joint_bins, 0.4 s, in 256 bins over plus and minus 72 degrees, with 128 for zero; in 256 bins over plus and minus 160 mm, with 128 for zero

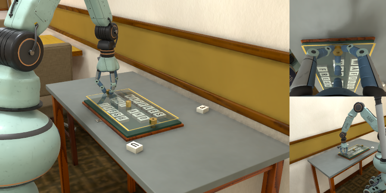R joints -14 26 117 -6 28 66, 394 107 48, 0 0 -100, 69 -72 1, 21, tips 0 -18 147, 16 9 146, -15 9 146. Torso joints 240. Base. Camera -435 -941 498, 66 67 -34, 71 -71 0

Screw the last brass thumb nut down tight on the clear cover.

128 128 128 127 128 220 10 128 128 128 128 128 128 128 128 128 128 128 128 128
